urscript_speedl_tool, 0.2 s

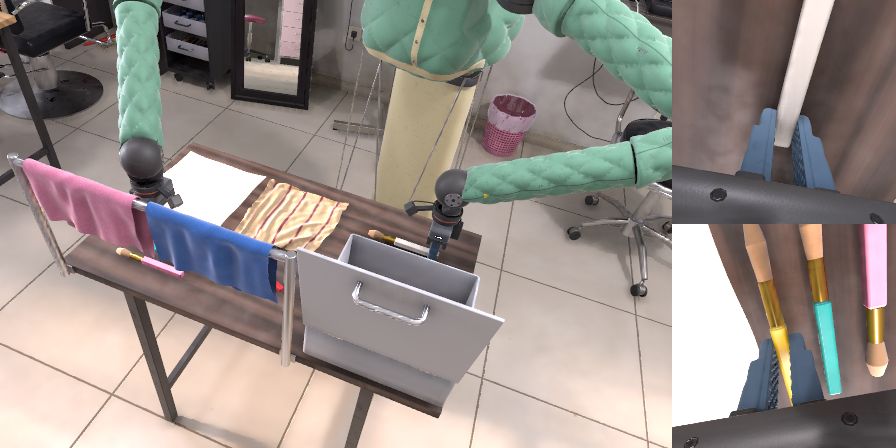R -346 856 834, 0 100 0, -35 0 -94, 11. L 329 870 828, 0 100 0, 35 -1 94, 15. Camera 1653, 7 69 72, 100 -10 0

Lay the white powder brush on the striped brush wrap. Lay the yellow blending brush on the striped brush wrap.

speedl(in_tool([0.019, -0.019, -0.097, 0.00, 0.00, 0.00]), a=5) # right
rq_move(238) # right
speedl(in_tool([0.007, 0.006, -0.053, 0.00, 0.00, 0.00]), a=5) # left
rq_move(233) # left
